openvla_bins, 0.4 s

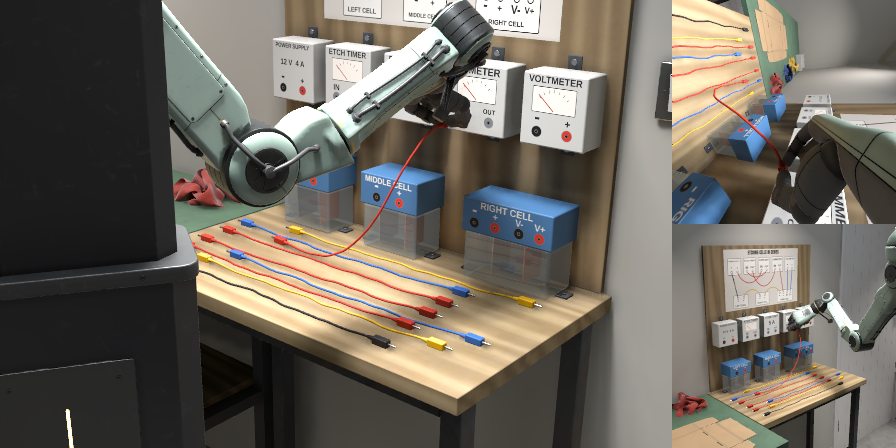R 183 -166 1465, 49 46 74, -74 -22 63, 0, tips 22 43 128, 24 69 130, 8 54 74, -14 52 67. Base. Camera 592, 0 -94 -33

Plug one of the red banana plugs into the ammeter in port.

130 127 129 124 130 132 1 128 128 128 128 128 128 128 128 129 128 128 128 128 128 128
